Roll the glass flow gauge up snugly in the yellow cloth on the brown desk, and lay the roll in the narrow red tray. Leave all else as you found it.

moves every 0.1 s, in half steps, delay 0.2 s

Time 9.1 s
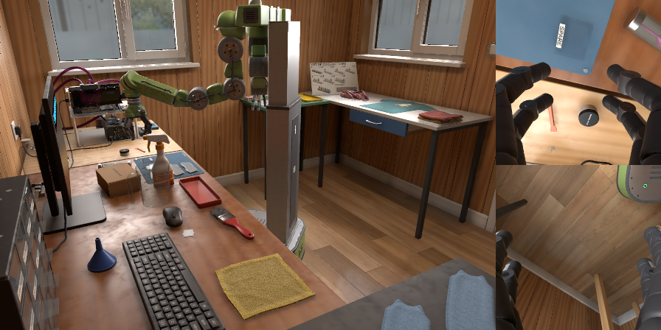C520 R513620832500600500467500406126t518426647i518574647m482574647r482426647e512576758 L366616659500600500427501432055t518536647i518464647m482464647r482536647e441574664

L456508436500438502500
L456510436498438502500
L457518436498438502500
L460528441498438502500
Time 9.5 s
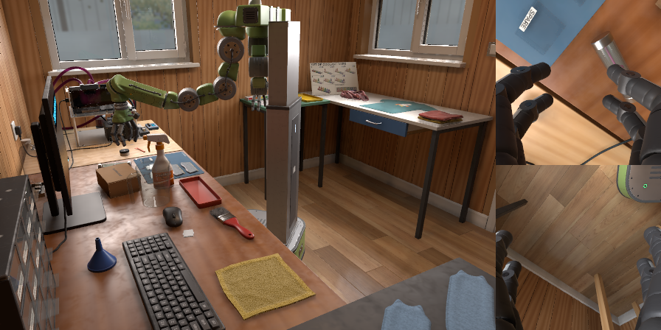C520 R513620832500600500467500406126t518426647i518574647m482574647r482426647e512576758 L356619645501600501466501406055t518536647i518464647m482464647r482536647e431574658

L471548458498438502500
L482558475498442502500
L494542491500462502500
hold
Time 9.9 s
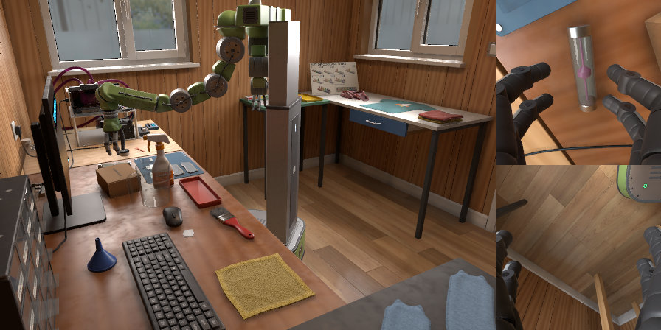C520 R513620832500600500467500406126t518426647i518574647m482574647r482426647e512576758 L348627634501600500511500401055t518536647i518464647m482464647r482536647e422574653

hold
hold
hold
hold
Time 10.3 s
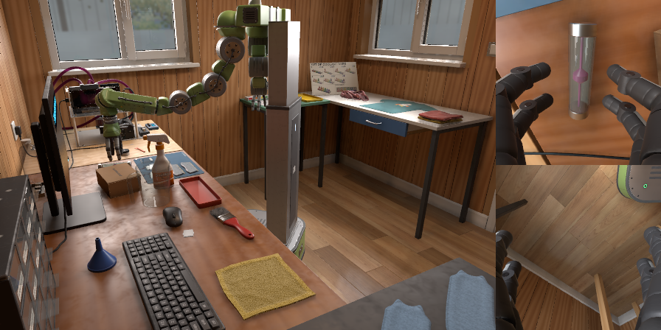C520 R513620832500600500467500406126t518426647i518574647m482574647r482426647e512576758 L348630633500600500522500402055t518536647i518464647m482464647r482536647e422576652

hold
L502496500
hold
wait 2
L493530495500502500500t500499500i500501500m500501500r500499500
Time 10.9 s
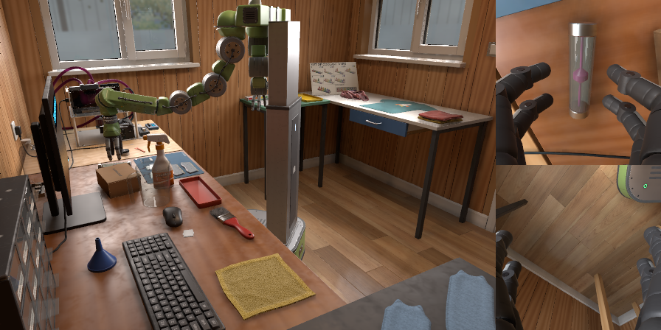C520 R513620832500600500467500406126t518426647i518574647m482574647r482426647e512576758 L348630633500600500522500402055t518536647i518464647m482464647r482536647e422576652

L486558488t500495499i500507499m500507499r500493499
L491564491500502498500t500498500i500502500m500502500r500498500
L497550496t500493500i500507500m500507500r500493500
L502528500t500490500i500510500m500510500r500490500
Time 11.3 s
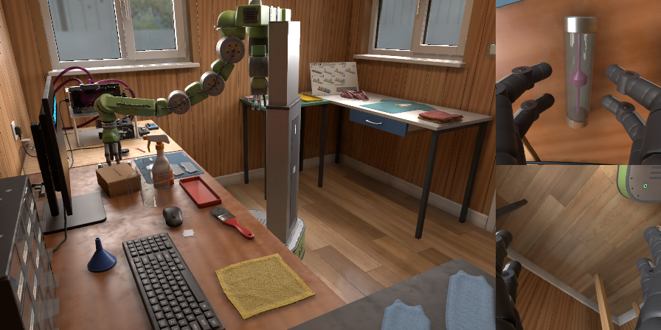C520 R513620832500600500467500406126t518426647i518574647m482574647r482426647e512576758 L346638632500600500521500402050t518533646i518467646m482467646r482533646e421576651

L502508500t500488500i500512500m500512500r500488500
L502498500t500494500i500505500m500505500r500495500
Lt500497499i500506498m500506498r500494498
Lt500493497i500514495m500513495r500487495
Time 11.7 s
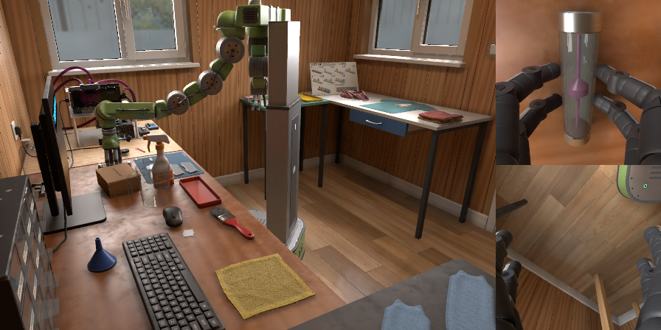C520 R513620832500600500467500406126t518426647i518574647m482574647r482426647e512576758 L345643632501600500520500402032t518524647i518475647m482476647r482524647e419576651

Lt500488496i500520493m500519493r500481493
Lt500488496i500518494
Lm500517494
hold
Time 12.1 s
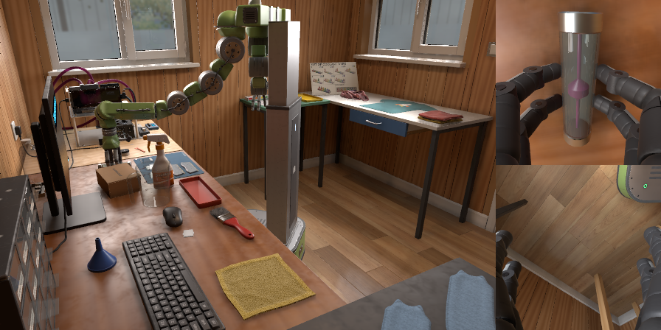C520 R513620832500600500467500406126t518426647i518574647m482574647r482426647e512576758 L345644632501600500520500402030t518523646i518477646m482477646r482523646e420576651

hold
L502466500500506502500
L502436500500510502500
L502414502500514500500
L506404501500516500500
L508400501500518500500
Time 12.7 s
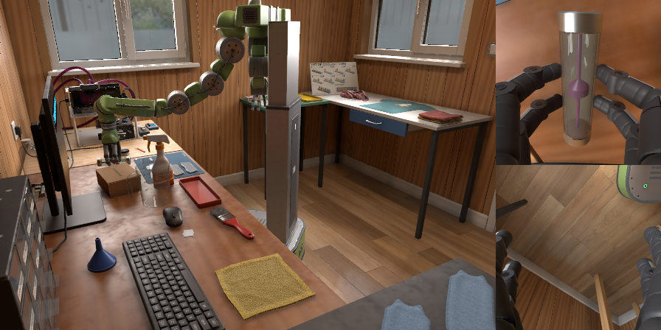C520 R513620832500600500467500406126t518426647i518574647m482574647r482426647e512576758 L345635631500600500515500401030t518523646i518477646m482477646r482523646e420576651

L510402500500518498500
L512402500500518498500
L514402500500516498500
L516400499500516500500
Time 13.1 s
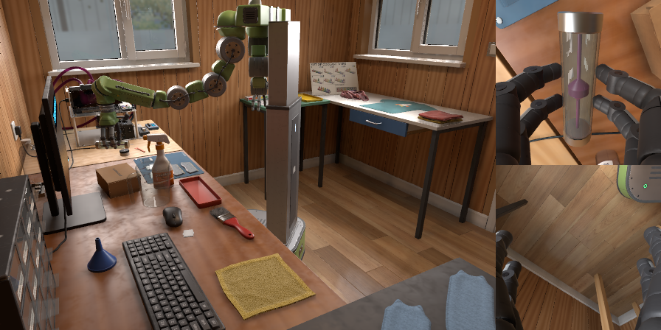C520 R513620832500600500467500406126t518426647i518574647m482574647r482426647e512576758 L347615631500600500503500400030t518523646i518477646m482477646r482523646e420570651

L516400499500518500500
L516402499500518498500
L516402499500518498500
L516406499500516498500
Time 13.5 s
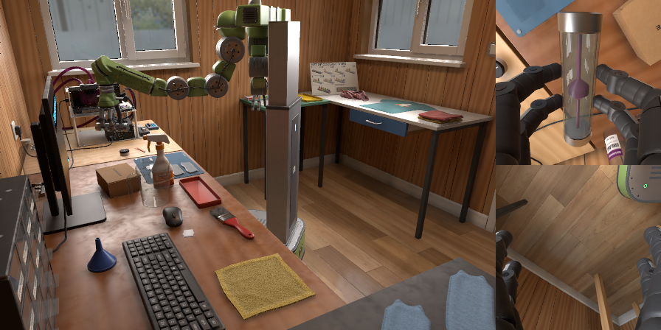C520 R513620832500600500467500406126t518426647i518574647m482574647r482426647e512576758 L350595631499600500490500400030t518523646i518477646m482477646r482523646e420559651

L514416500500514498500
Re500502500 L510448500e511430502
L506480499502504500500
L502496500
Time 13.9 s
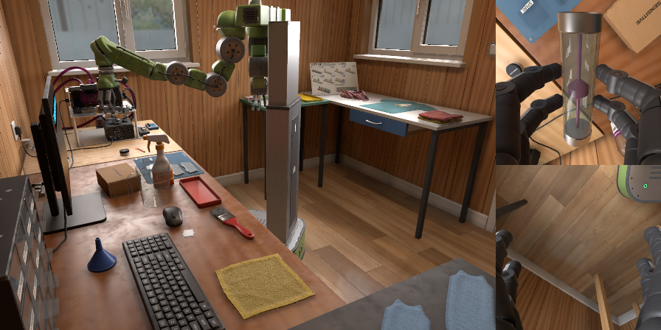C520 R513620832500600500467500406126t518426647i518574647m482574647r482426647e512576758 L352577631500600499479499402030t518523646i518477646m482477646r482523646e422543651

L502500500500500500500
hold
B498504503
B495510508
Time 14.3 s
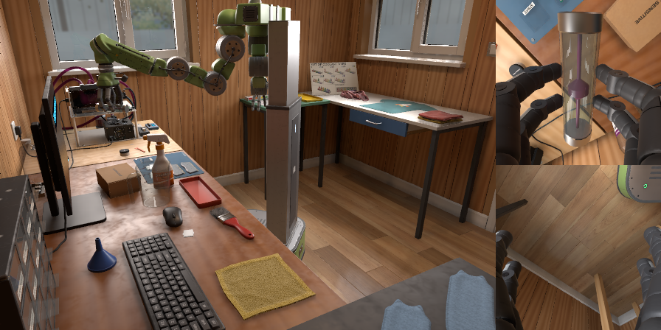C520 R513620832500600500467500406126t518426647i518574647m482574647r482426647e512576758 L352576631500600500479500402030t518523646i518477646m482477646r482523646e423538651

B491518514
B486525520
B482532525
L503500491 B479538530
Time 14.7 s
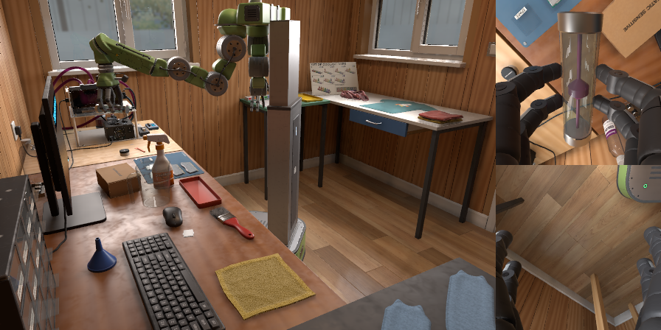C520 R511621827500600499470499405126t518426647i518574647m482574647r482426647e512576753 L356576622500600499482499402030t518523646i518477646m482477646r482523646e425538644

B476544535
B473548539
B470552542
B468556545
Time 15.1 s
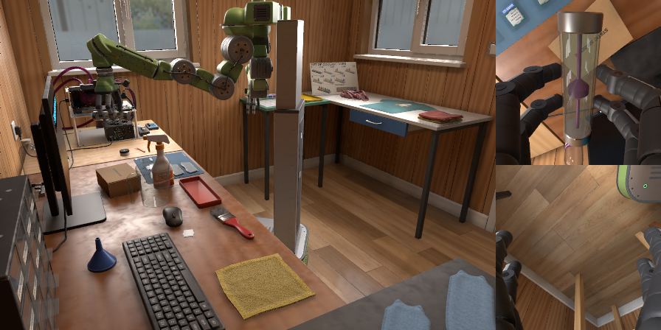C520 R503620807500600500479500402126t518426647i518574647m482574647r482426647e511576735 L368576587500600500491500400030t518523646i518477646m482477646r482523646e434538619

B466559548
B465561550
B464563551
B464564551
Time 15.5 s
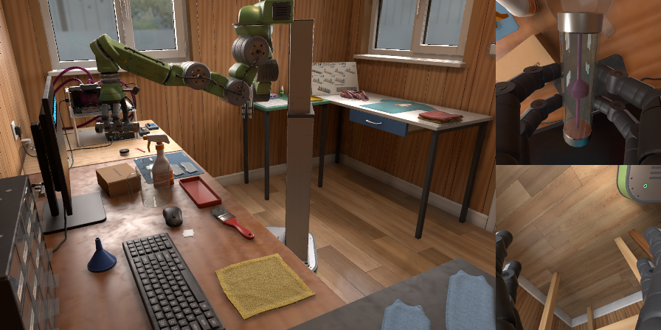C520 R495620777500600500492500400126t518426647i518574647m482574647r482426647e513576708 L391576541501600500505500400030t518523646i518477646m482477646r482523646e451538583

B464563551
B464561550
B466559548
B468556546
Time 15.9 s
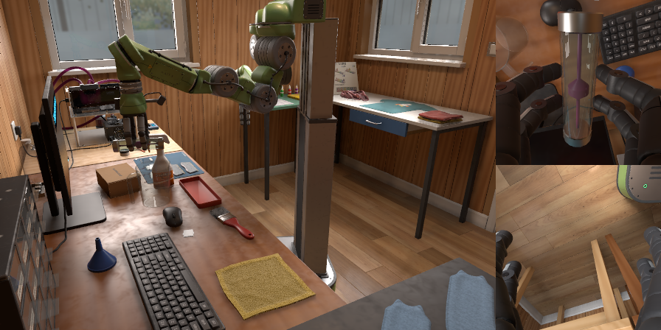C520 R491620742500600500507500400126t518426647i518574647m482574647r482426647e519576678 L424577493500600500520500402030t518523646i518477646m482477646r482523646e477538544

B470553543
B472548539
B476543535
B479538530
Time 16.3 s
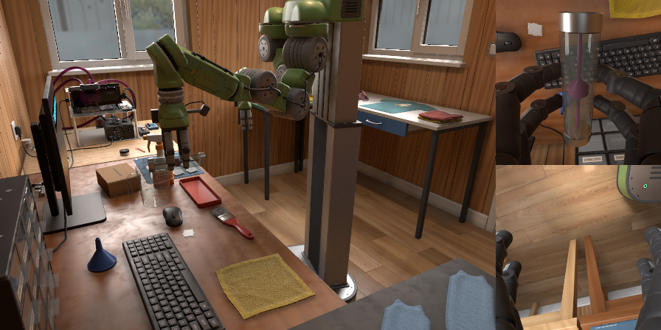C520 R492620712500600500520500402126t518426647i518574647m482574647r482426647e528576651 L459577457500600500532500405030t518523646i518477646m482477646r482523646e505538514

B483532525
B487525520
B491518515
B494511509
